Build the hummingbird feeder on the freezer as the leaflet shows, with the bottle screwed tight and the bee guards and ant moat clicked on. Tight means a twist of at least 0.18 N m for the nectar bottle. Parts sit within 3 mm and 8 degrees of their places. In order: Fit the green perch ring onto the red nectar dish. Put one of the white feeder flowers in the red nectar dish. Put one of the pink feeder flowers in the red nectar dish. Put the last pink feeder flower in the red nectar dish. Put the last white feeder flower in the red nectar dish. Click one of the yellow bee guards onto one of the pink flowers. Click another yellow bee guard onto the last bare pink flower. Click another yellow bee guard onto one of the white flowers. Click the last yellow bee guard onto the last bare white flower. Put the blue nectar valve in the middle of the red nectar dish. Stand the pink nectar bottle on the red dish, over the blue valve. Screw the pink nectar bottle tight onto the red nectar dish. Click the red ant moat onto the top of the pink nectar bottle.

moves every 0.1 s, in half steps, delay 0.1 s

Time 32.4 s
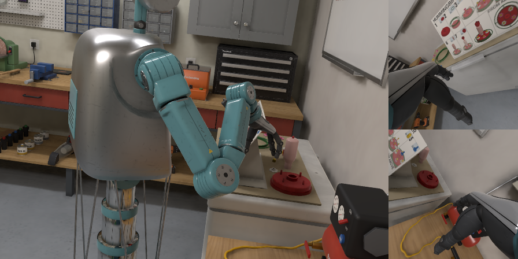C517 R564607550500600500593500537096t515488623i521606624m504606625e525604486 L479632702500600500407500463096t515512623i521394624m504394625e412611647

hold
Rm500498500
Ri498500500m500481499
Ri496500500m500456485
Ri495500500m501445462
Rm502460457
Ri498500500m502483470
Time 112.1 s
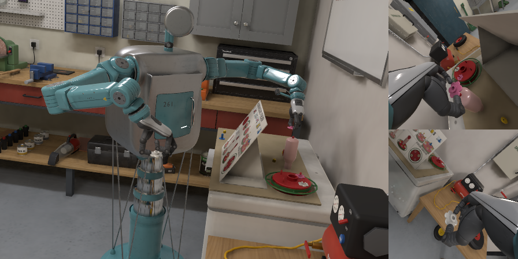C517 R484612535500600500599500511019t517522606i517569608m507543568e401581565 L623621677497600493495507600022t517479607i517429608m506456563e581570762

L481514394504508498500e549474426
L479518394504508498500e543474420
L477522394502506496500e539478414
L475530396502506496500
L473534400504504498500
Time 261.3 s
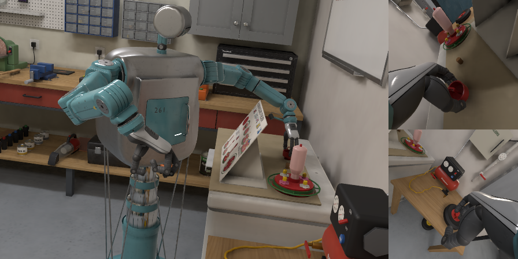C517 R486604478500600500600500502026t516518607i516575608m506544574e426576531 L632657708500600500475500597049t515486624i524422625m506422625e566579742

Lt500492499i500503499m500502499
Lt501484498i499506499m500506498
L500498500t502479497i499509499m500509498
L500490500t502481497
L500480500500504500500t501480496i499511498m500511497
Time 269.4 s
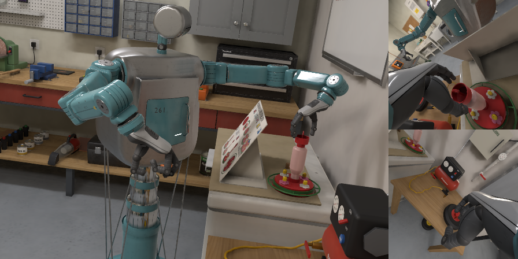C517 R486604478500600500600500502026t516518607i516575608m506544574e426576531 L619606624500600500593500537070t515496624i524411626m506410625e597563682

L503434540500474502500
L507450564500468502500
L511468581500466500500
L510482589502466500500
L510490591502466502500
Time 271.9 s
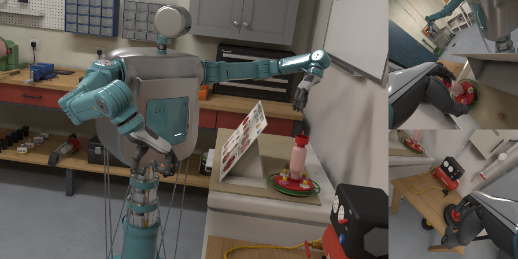C517 R486604478500600500600500502026t516518607i516575608m506544574e426576531 L623590664499600501556500583070t515496624i524411626m506410625e586565720

done
